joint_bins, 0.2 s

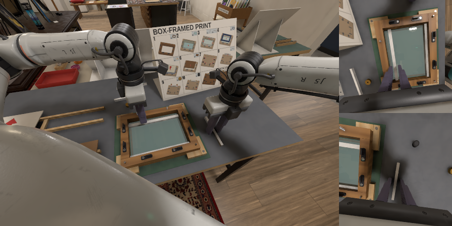R joints 103 11 -109 89 -76 74 33, 449 -7 13, 0 0 -100, 65 -76 0, 30. L joints 92 64 -86 127 -85 94 15, 353 249 58, 0 0 -100, -75 -66 0, 19. Torso joints 310. Base. Camera 139 34 425, 58 28 -77, 44 -90 0

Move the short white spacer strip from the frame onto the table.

128 128 128 128 128 128 128 60 128 128 128 128 128 128 128 38 128 128 128 128
